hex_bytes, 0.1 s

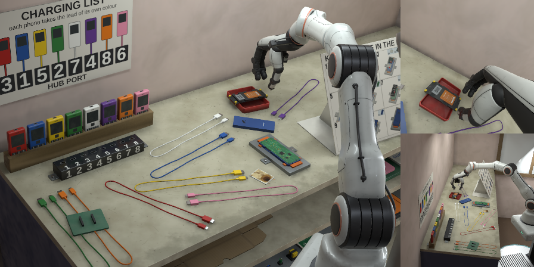R 303 1062 1877, -1 100 1, -47 -1 88, 41, tips 22 35 176, 33 97 178, 9 97 177, -14 57 93, -30 56 84. Camera 1139, 5 57 82, 100 -8 0

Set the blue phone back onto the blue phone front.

8267D07FB7F77FA83EAE5800800800800800800800800800800800800800800800
